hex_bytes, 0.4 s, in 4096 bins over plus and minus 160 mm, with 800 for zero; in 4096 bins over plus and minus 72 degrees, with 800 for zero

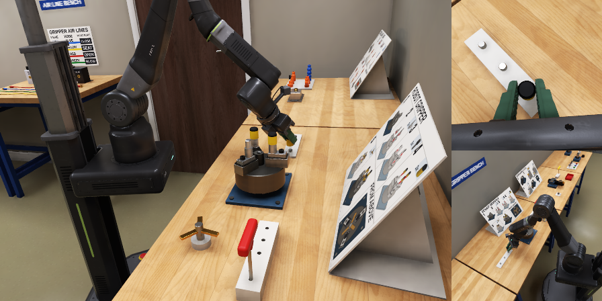R 173 436 1025, 52 78 35, 55 0 -84, 22. Base. Camera 495, -3 41 91, 100 8 0

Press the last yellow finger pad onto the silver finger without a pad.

7CA94F3D27A27FC864FFF800800800
